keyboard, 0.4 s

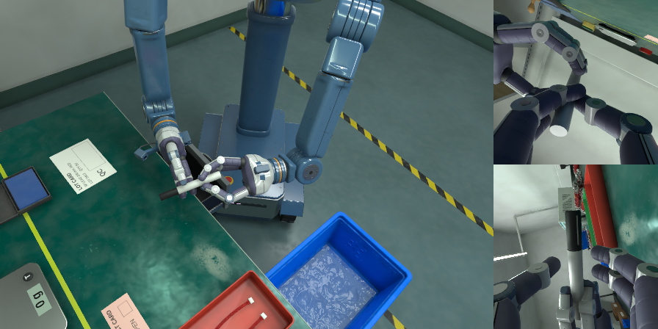R -77 593 402, 38 5 -92, 13 99 10, 33, tips 0 -25 145, 12 24 146, -12 25 146. L -32 589 404, -94 -7 -33, 29 34 -89, 0, tips 0 5 141, 12 2 142, -12 -12 147. Camera 1461, 7 78 62, 100 -9 0

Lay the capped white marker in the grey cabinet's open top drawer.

R> x8 thumb 0 4 0 index 0 -4 0 middle 0 -4 0 L> thumb 0 5 4 index 0 -3 2 middle 0 -3 3
